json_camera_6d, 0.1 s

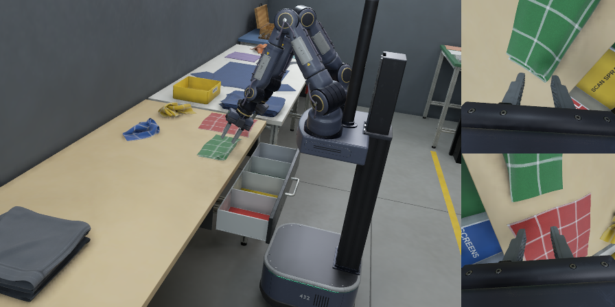R 71 -167 2131, -51 69 51, -78 -62 6, 38. L -9 -67 1912, -48 81 34, 87 40 28, 41. Base. Camera 1633, 8 -90 -42
{"right": {"position": [0.071, -0.167, 2.131], "rotation": [-0.358, 0.368, -0.858, -0.780, -0.623, 0.058], "gripper": 0.038}, "left": {"position": [-0.009, -0.067, 1.912], "rotation": [-0.092, -0.435, 0.896, 0.871, 0.401, 0.285], "gripper": 0.041}, "base": [0.000, 0.000, 0.000]}

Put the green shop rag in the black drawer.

{"right": {"position": [0.070, -0.184, 2.148], "rotation": [-0.350, 0.374, -0.859, -0.805, -0.588, 0.072], "gripper": 0.038}, "left": {"position": [-0.011, -0.073, 1.917], "rotation": [-0.194, -0.456, 0.869, 0.873, 0.324, 0.365], "gripper": 0.041}, "base": [0.000, 0.000, 0.000]}
